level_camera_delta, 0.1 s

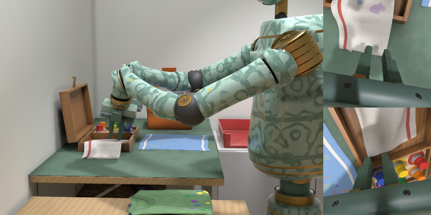R -145 320 1650, -19 95 23, -97 -22 8, 18. L -157 320 1457, -18 92 34, 97 22 -6, 20. Base. Camera 399, 0 15 99, 100 0 0

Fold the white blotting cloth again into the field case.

R491498476492520504503 L498496483501498497511 B500500500
